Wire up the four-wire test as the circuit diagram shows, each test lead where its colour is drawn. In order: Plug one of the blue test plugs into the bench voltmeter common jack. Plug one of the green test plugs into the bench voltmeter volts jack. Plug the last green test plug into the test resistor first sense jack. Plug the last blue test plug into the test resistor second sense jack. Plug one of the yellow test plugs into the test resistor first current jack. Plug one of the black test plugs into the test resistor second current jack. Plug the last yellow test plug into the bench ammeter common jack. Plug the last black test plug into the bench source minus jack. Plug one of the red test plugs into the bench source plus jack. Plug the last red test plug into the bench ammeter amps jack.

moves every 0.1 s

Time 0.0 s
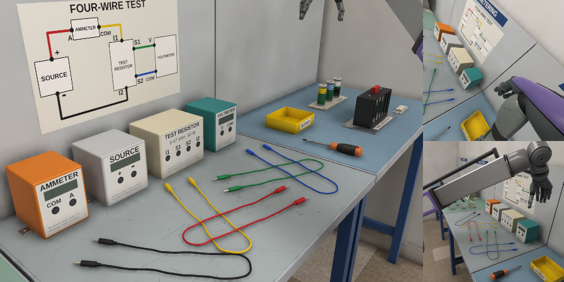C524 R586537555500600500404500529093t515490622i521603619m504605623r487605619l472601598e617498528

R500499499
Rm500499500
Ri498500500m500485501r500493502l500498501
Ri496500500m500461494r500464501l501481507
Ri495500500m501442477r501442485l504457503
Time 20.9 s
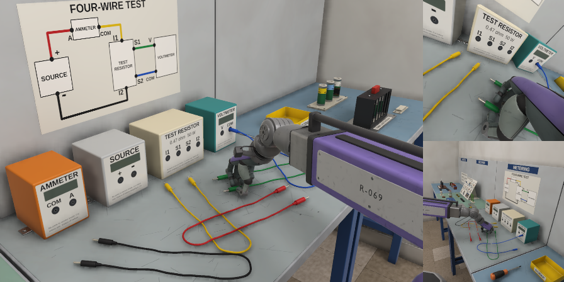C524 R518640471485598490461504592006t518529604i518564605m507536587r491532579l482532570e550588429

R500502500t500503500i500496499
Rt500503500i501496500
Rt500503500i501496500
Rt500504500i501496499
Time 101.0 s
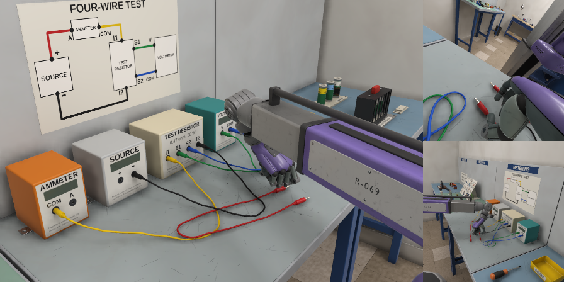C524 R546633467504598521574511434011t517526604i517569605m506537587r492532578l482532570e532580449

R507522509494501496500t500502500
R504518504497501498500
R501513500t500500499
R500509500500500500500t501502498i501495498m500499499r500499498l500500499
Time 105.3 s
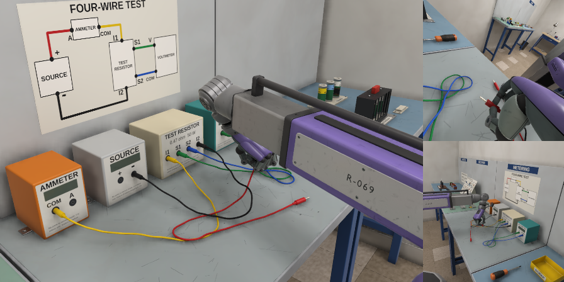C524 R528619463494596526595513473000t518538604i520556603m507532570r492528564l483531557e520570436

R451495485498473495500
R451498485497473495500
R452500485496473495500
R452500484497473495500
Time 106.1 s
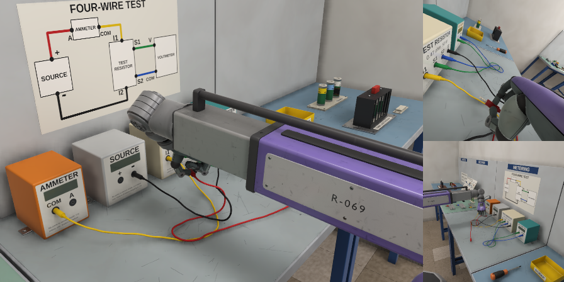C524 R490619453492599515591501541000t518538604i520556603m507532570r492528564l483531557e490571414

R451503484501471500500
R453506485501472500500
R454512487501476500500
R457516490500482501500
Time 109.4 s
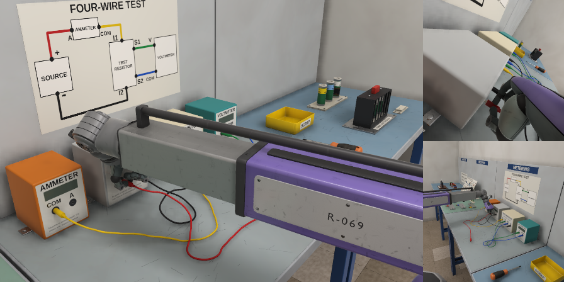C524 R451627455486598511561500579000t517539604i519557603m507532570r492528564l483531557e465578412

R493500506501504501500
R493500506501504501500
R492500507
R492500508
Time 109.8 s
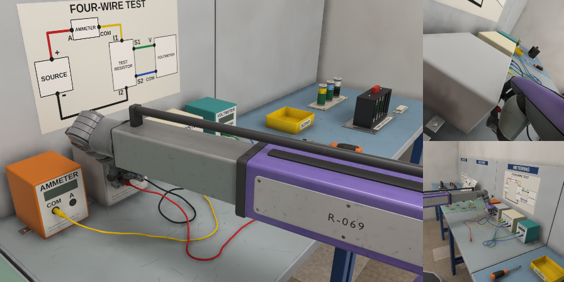C524 R448627457485598512564500577000t516539604i519557603m507532570r492528564l483531557e462578414

R491500508t505521482i505480482
R492500508
R493500507500500500500
hold
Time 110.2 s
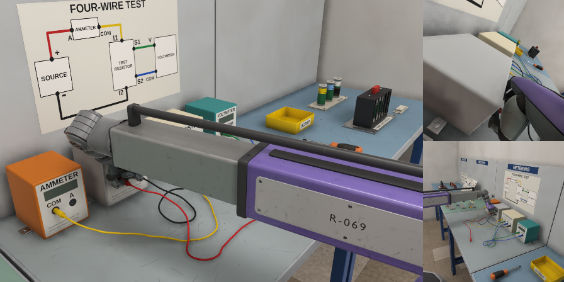C524 R448627457485598513565500576000t513539604i519557603m507532570r492528564l483531557e461579414

hold
R496500505t507518488i504484487
R498500503t502506496i501494496r500500499
R499500502t500499500i500501500r500500501
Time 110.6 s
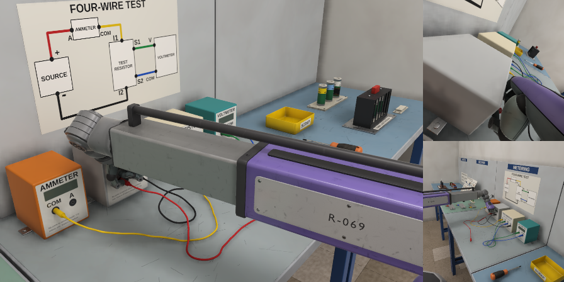C524 R448627457485598513565500576000t512538604i519557603m507532570r492528564l483531557e461578414

R500500501r499500500
Rt501499500r500500499
Ri500501501r500500499
Rt501497500i500503501
R501500500t502493499i499507501m500500504r500500503l500500503
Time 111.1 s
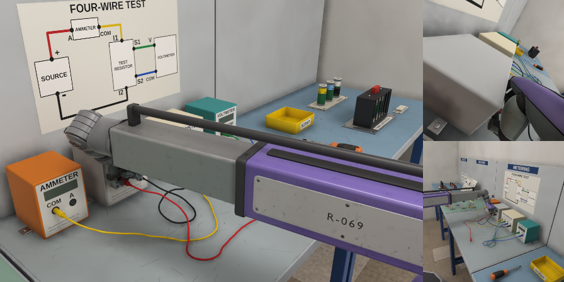C524 R448627457485598513565500576000t513536604i519559604m507532570r492528565l483531557e461578414

Rt503488499i498511501m500501507r500499505l500500504
Rt504490501m500502509r499502509l500500509
Rt503496500i499504500m500502507r499502507l500500505
R502499500r499501504l500501508
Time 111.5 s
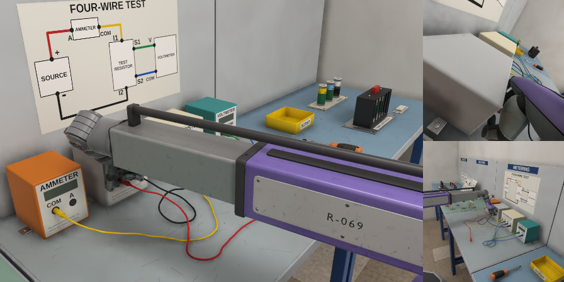C524 R448627457485598513565500576011t516525604i517570605m507534579r492530573l483531564e461578414

Ri500499500m500501503r500501503
Rm500501503r500501503l500501506
Rm500501503r500501502l500501502
Rm500501503r500501501l500501502
Rm500501503
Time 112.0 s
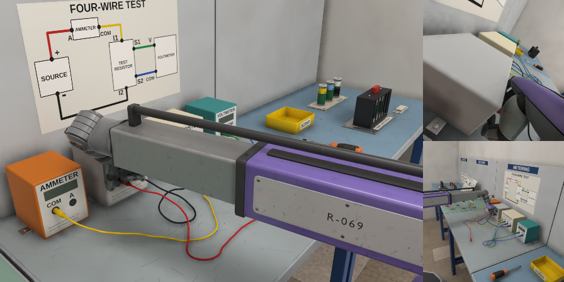C524 R448627457485598512565500576010t517526604i517569605m507535583r492531578l482532569e461578414

R504495498t500496500i500504500m500501503
R509487494t500495501i500505500
R520480492500503501500m499501502l500500501
R535478491499508501500i499502500
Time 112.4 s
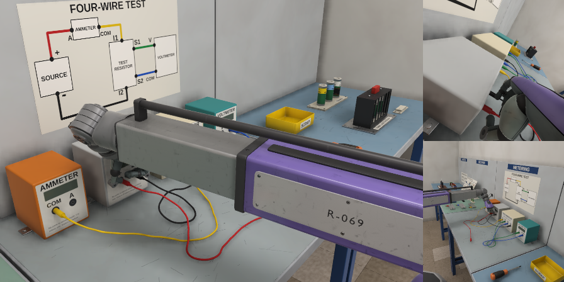C524 R453622455485598513567500575018t517522605i517574605m506536586r492532578l482532570e465575412

R549482494499515501500
R556489496498522502500
R557495498498527502500
R559497499499529502500
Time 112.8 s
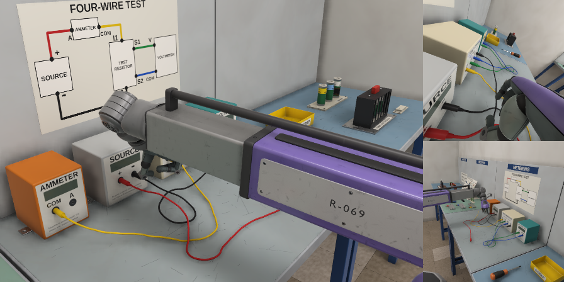C524 R474618453486598515586504551018t517522605i517574605m506537586r492532578l482532570e478570413

R558499499499529502500
R559499499499529503500
R559500499499529503500
R558500498500528504500
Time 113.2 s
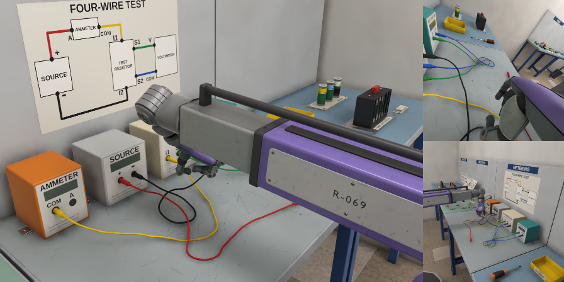C524 R497618452488597520598509515018t517522605i517574605m506537587r492532578l482532570e493569417

R558500498501528504500
R558500498503527505500
R558500498503528506500
R558500498503527506500
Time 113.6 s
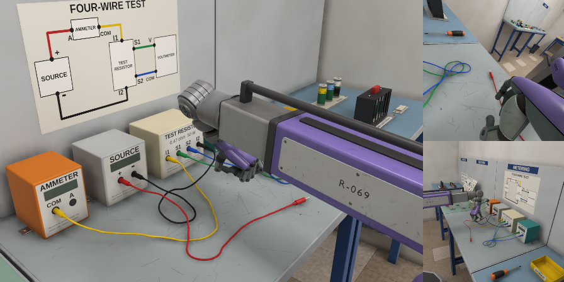C524 R520618451489595528596517478018t517522605i517574605m506537587r492532578l482532570e512568421

R557501499503527505500
R557504498502527504500
R554509498501525502500
R551516499499521500500
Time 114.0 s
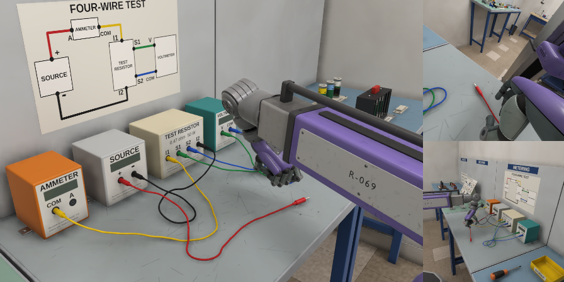C524 R542621450495594533582523447018t517522605i517574605m506537587r492532578l482532570e531569424

R542520500497515498500
R529521500495509497500
R515515500495504497500
R506508500
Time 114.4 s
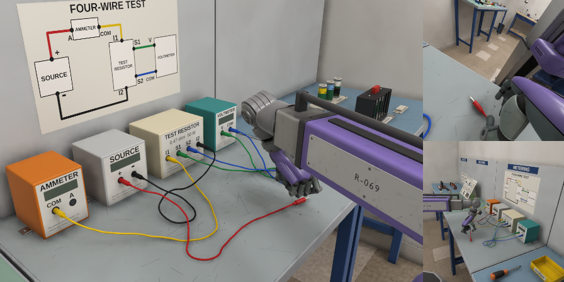C524 R553628450501596528576518437018t517522605i517574605m506537587r492532578l482532570e541576428

hold
hold
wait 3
R499500500
hold
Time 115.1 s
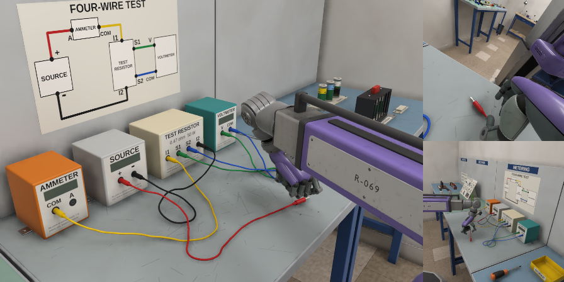C524 R553628450501596528576517437018t517522605i517574605m506537587r492532578l482532570e540576429

hold
R500499500
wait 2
R503504503498500499500t500503499i500497500
R506510507495500497500t500505499i500495500
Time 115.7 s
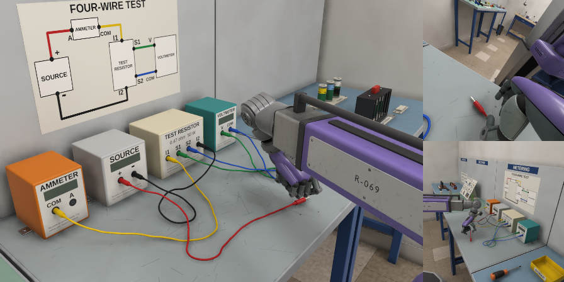C524 R553629450502596527576516437018t517522605i517574605m506537586r492532578l482532570e540577429

R509517511492500495500
R510522513490500494500t500504500i500495500
R508522510492501495500i500496500
R504518505
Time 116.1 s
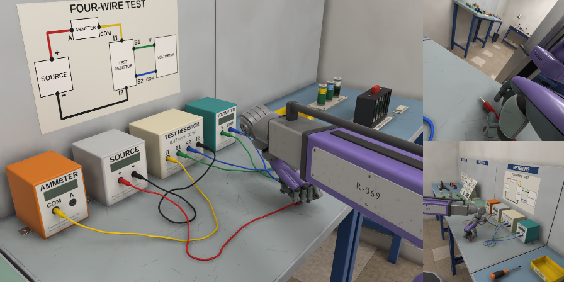C524 R557638455509599515576503435009t517527604i518567605m506537586r492532578l482532570e540585439

R501513501499500499500t500499500i500499500
R501509499t500502499i501495498m500499499r500499498l501500499
R500505499t500499500i500499500m500500501r499500500l500500501
Rt500501500i500499500
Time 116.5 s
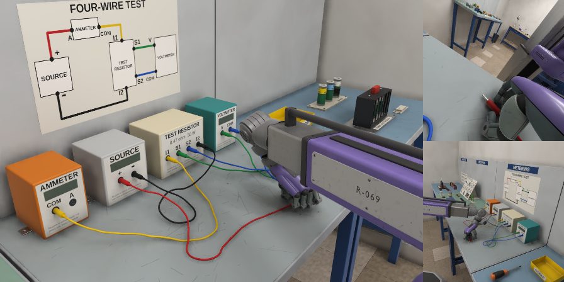C524 R557641454509599515576502435007t517528604i518565604m506536586r491531578l482532570e540589440

Ri499502501m500500501
Rt500501500
Rr500500499
R500501500t500503500i500497500
Rt500505500i500496500
hold
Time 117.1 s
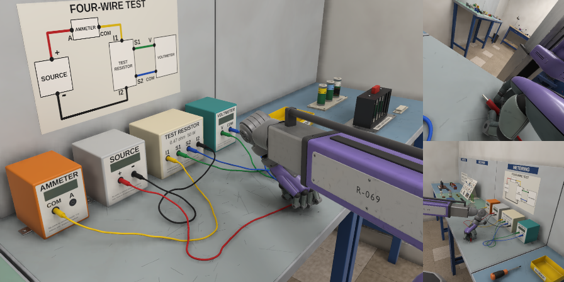C524 R557641454509599514576502435002t517532604i518563604m506536587r491532578l481532571e540589440

Rt500504500i500496500
Ri500496499
Ri501496499
Rt500497500i500498500
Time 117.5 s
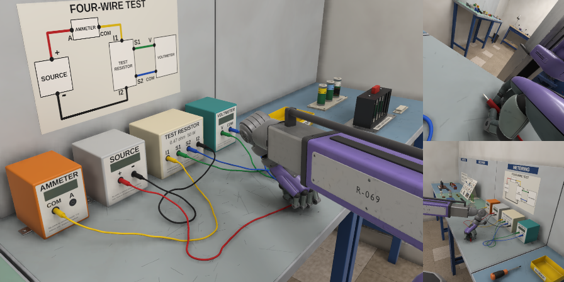C524 R557641455509599515576503435000t517535604i519560604m506536587r491532578l481532571e540589440

Rt501506496i501492496m500500498r500499498l501500498
Rt502516491i503485490m500498496r501499496l502500497
Rt504523485i505480484m501498496l502499496
Rt503521487i504482486m501498496r500499496l502500496
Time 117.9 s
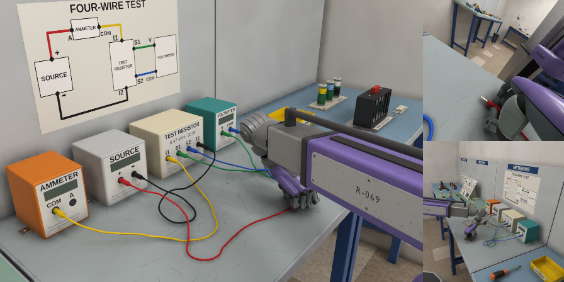C524 R557641455509599515576503435000t517536603i520556602m507534583r492531575l483531567e540589440

Rt504523485i505481486m500498496r500499496l502499496
Ri504481486m500498496r500499496l501499496
Rt504523484m500499496r500499496l501499496
Rt504523483m500499496r500499496l501499496
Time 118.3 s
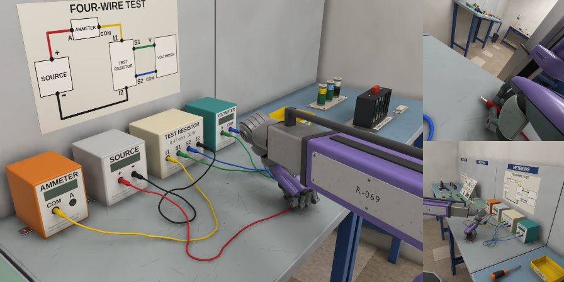C524 R557641455509599515576503435000t517538604i520556603m507532579r492530572l483530562e540589440

Rm500499496r500499496l501500497
Rm500499496r500499496
Rm500499496r500499496l500501498
hold
Rm500500498r500500496l500501499
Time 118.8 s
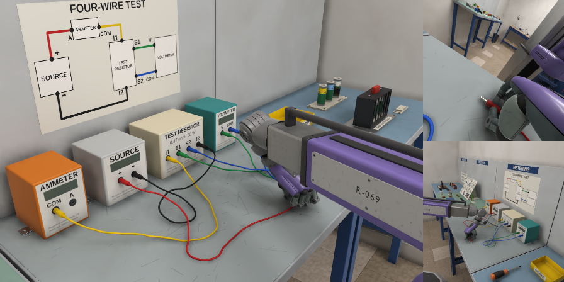C524 R557641455509599515576503435000t517538604i520556603m507531572r492528566l483531557e540589440

hold
Rm500501498l500500499
R500497499
R500492499502500501500
R499484498505498503500t504523482m500501499r500501498
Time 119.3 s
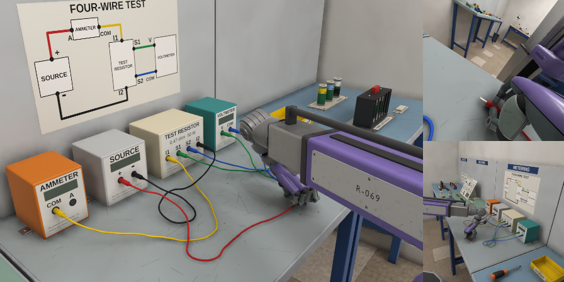C524 R557639455508598516576504435000t517538604i520556603m507532571r492528565l483531556e540588439

R496475497509496505500
R486463493509492506500
R473456489508487506500
R459461484506481505500
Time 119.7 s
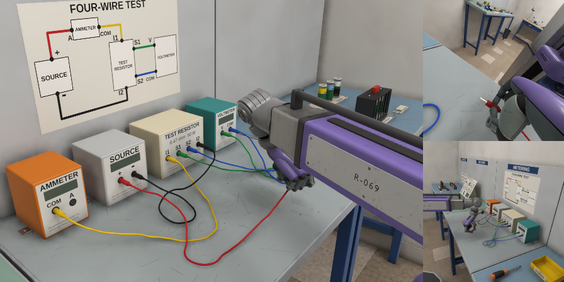C524 R549625452498596528583517447000t517538604i520556603m507533570r492529564l483531556e539575430

R449471481504477504500
R443483480502475503500t505523481
R441492480500475503500
R440497480498474503500
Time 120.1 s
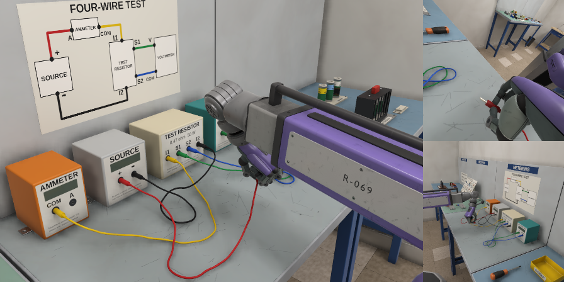C524 R526618445485595527595522478000t517538604i520556603m507533570r492529564l483531556e524568416

R439499480497474502500
R439500480497475502500
R439501481497475503500
R440501481497474505500t504524481i505479482
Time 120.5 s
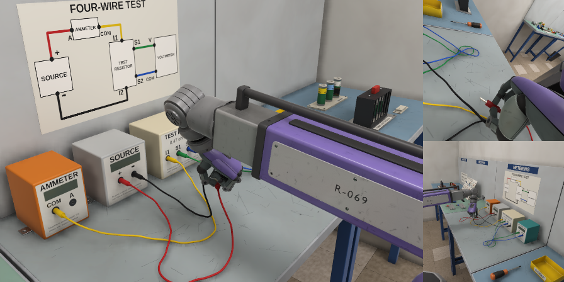C524 R502618437475595516597524511000t517538604i520556603m507533570r492529564l483531556e508567407

R440500481497474506500
R440500480497474507500
R440500481497474507500
R439500481497473507500
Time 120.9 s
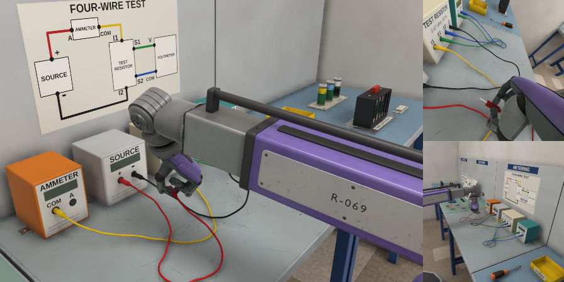C524 R477618430464593502585532542000t516538604i519556603m507533570r492529564l483531556e495566400

R440501481497474507500
R440503481496474507500
R439505482496475506500
R441511484496480505500
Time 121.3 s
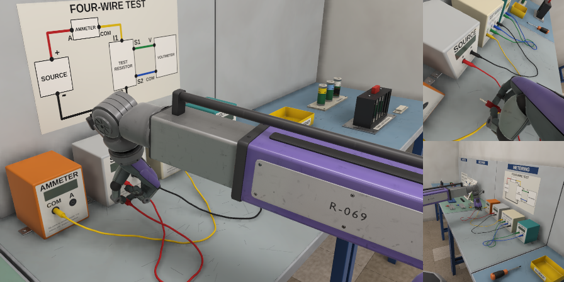C524 R453620422459590484563540566000t516538604i519556603m507533570r492529564l483531556e482566397

R448517487497486504500
R460520495498492502500
R474517503
R487510505500499501500
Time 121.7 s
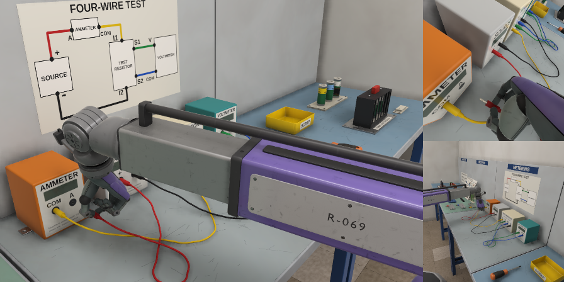C524 R438627421459589478556543571000t516538604i519556603m507533570r492529564l483531556e469571397

hold
hold
R501500500
hold
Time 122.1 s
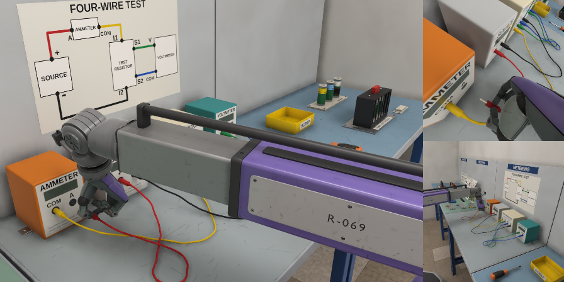C524 R437627421459589478555543571000t516538604i519556603m507533570r492529564l483531556e468572398

hold
hold
R502499500
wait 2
R501498501
hold
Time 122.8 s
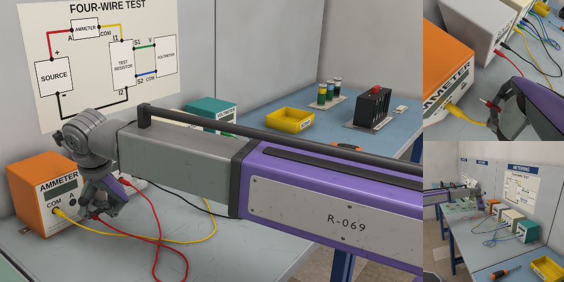C524 R438627421459589478555543571000t516538604i519556603m507533570r492529564l483531556e468572398

R501499500
hold
hold
R498499503499501500500
R494498505
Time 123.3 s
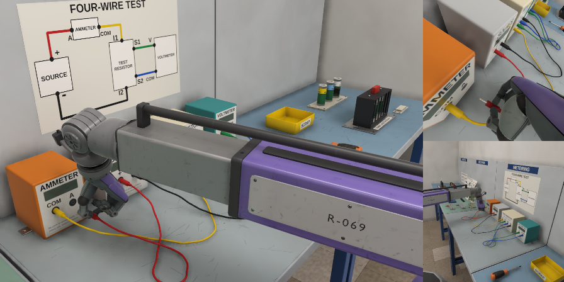C524 R437627422459588478556544571000t516538604i519556603m507533570r492529564l483531556e468572398

R490498508499502500500
R489498510499503499500
R490498510
R491498508500502500500
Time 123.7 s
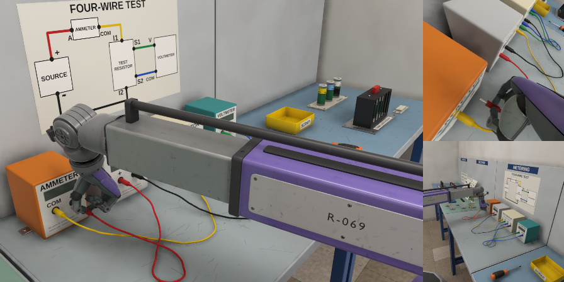C524 R433627425459589478558544569000t516538604i519556603m507533570r492529564l483531556e462572402

R493499506
R495499505
R496499505
R496499504
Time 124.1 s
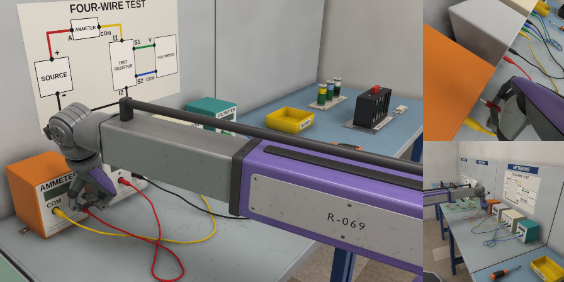C524 R430627427459589479559544568000t516538604i519556603m507533570r492529564l483531556e460572404

R496499504
R497499503
R499499502
hold
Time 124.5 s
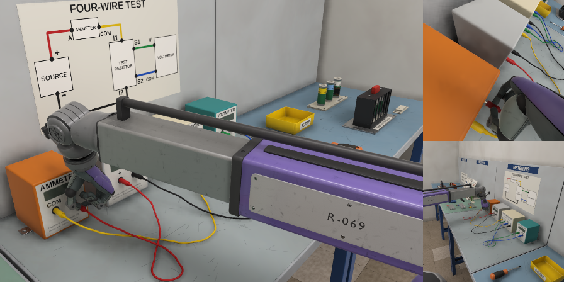C524 R429627429458589479559544568000t516538604i519556603m507533570r492529564l483531556e458572405

hold
R498499502
R495499505500501500500
R493499506500502500500
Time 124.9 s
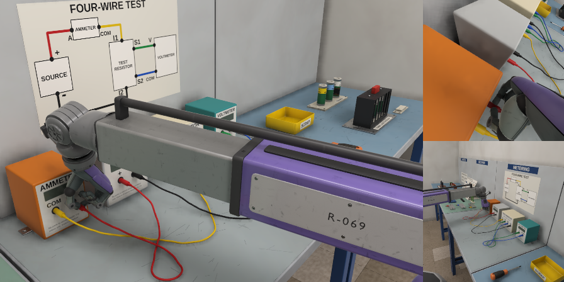C524 R428627430458589479559544568000t515538604i519556603m507533570r492529564l483531556e457572406

R493499506500502500500
R493500506500502500500
R492500507
R491500507
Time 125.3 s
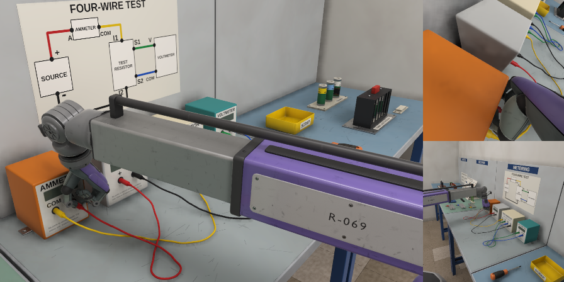C524 R426627431458589480561544566000t514538604i519556603m507533570r492529564l483531556e454572408

R491500507
R491500507
hold
R493501506
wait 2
R495501504t505513492i503487492
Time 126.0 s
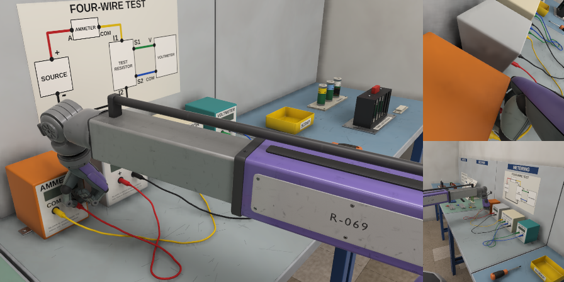C524 R425627432458589481561544566000t511539604i519557604m507533570r492529564l483531556e453572409

R497501502t501500500i500501500r500500501
R499501501500499500500t500499500r500500501
R500501500r500500499
R501501500t501499499i500501500r500500499
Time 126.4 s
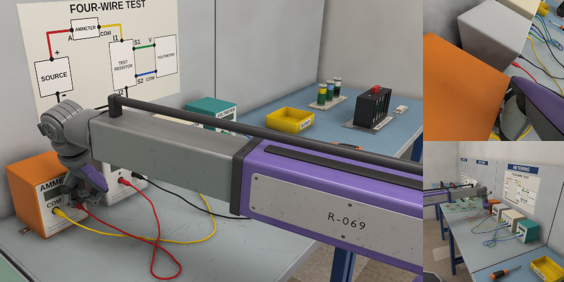C524 R425627432457588481561544566000t511537604i519558604m507533570r492529565l483531556e454572408

Rt501499500
Rt500495500i499505501m500500501r500500501
Rt503490500i498509502m500502505r500500505l500500505
Rt505487501i498512502m500501510r499501510l500499507
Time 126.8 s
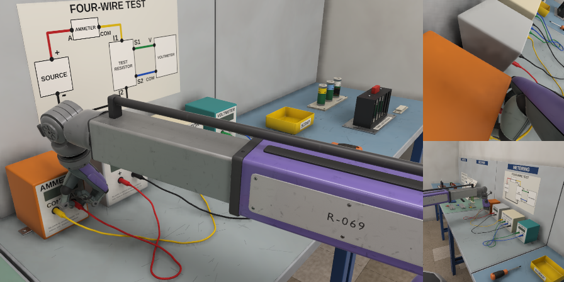C524 R425627432458589480561544566004t512530604i518565605m507534573r493529567l483530559e454572408

Rt505493500i499507501m500500510l499501507
Rt504500500i500501500m499502509r499502508l500501507
R506495499t502499500i500501500l500502507
R512489496t500496501i499505500m500501503l500501506
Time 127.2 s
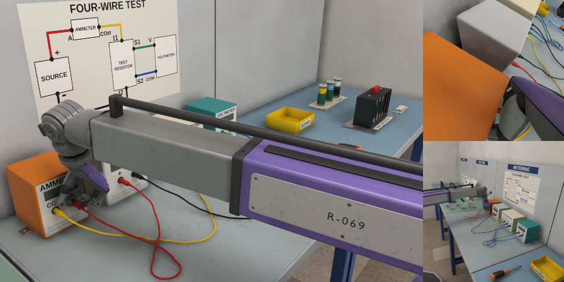C524 R426626431458589480561544566012t517526604i517570605m506535583r491531577l483531568e455572408

R519480491504501496500t499492502i499508500m500501503l500501502
R523473486509502491500t498490503i498510503m500501503l500501502
R526468478513503486500t498489506i498511508
R526467472516504484500t499491507
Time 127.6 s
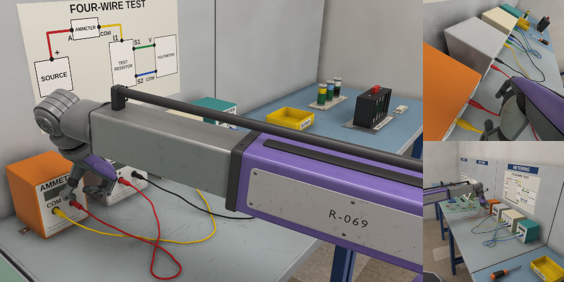C524 R436616425470595493568527569030t515514609i515583611m506536586r491531578l482532569e457565398

R525468470516504483500
R524472471515504484500
R520477476511503488500
R516483482506501494500l500500501
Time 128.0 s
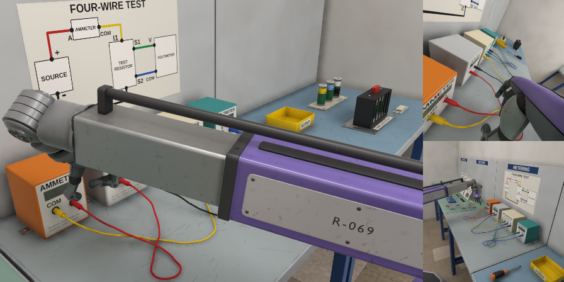C524 R444607416487599510573503568036t515510613i515585614m506536586r491531578l482532570e456560381

R510491490
R505496496
hold
hold
